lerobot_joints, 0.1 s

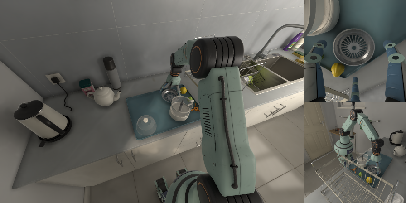R joints 14 37 82 3 50 -32, 560 -141 82, 5 -1 -100, 96 29 5, 142, tips 0 -82 146, 71 41 147, -71 41 147. Torso joints 271. Base. Camera 46 185 675, 60 -21 -77, -33 -95 0
{"j1.pos": 13.9, "j2.pos": 37.2, "j3.pos": 82.3, "j4.pos": 2.8, "j5.pos": 49.6, "j6.pos": -32.3, "grip.pos": 100, "thumb_x.pos": 0.0, "thumb_y.pos": -82.3, "thumb_z.pos": 146.4, "index_x.pos": 70.9, "index_y.pos": 41.1, "index_z.pos": 147.0, "middle_x.pos": -70.9, "middle_y.pos": 41.1, "middle_z.pos": 147.0, "t1.pos": 270.8, "forward.pos": 0.0, "left.pos": 0.0, "turn_left.pos": 0.0}

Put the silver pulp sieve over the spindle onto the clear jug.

{"j1.pos": 14.0, "j2.pos": 37.8, "j3.pos": 82.9, "j4.pos": 2.9, "j5.pos": 48.4, "j6.pos": -32.5, "grip.pos": 100, "thumb_x.pos": 0.0, "thumb_y.pos": -82.3, "thumb_z.pos": 146.4, "index_x.pos": 71.2, "index_y.pos": 41.3, "index_z.pos": 146.9, "middle_x.pos": -70.6, "middle_y.pos": 40.4, "middle_z.pos": 146.6, "t1.pos": 270.8, "forward.pos": -0.1, "left.pos": 0.2, "turn_left.pos": 0.0}
